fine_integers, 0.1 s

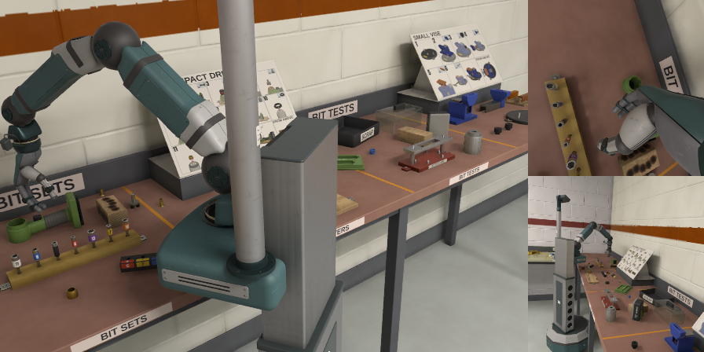R 584 17 141, -60 0 -80, 80 0 -60, 55, tips 15 12 125, 21 82 125, 4 82 125. Base. Camera -394 871 690, 36 -84 -40, -92 -38 -4
58431,1684,14069,-18463,-18565,6206,5515,1501,1156,12454,2111,8190,12531,412,8152,12489,0,0,0

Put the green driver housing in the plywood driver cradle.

59017,1145,14057,-18815,-18111,6057,5479,1559,1158,12384,2107,8211,12532,415,8172,12493,3,0,3
